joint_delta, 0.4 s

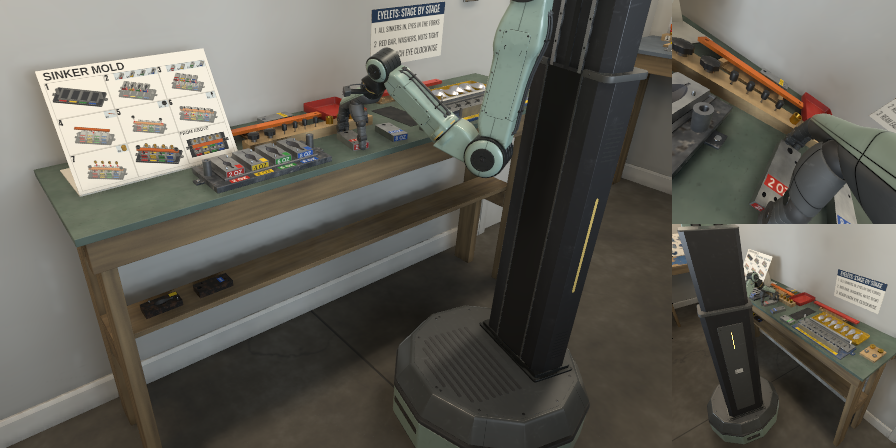R joints 51 -1 129 -20 -95 27, 310 -376 880, 0 -1 -100, 7 -100 1, 103, tips 20 -2 149, 30 120 151, 8 118 149, -13 49 73. Torso joints 621. Base. Camera 881 979 1420, -31 -81 -49, -93 36 -1

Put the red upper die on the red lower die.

R497504508495490496485t502539499i499483503m499479500r500502496 B500500500
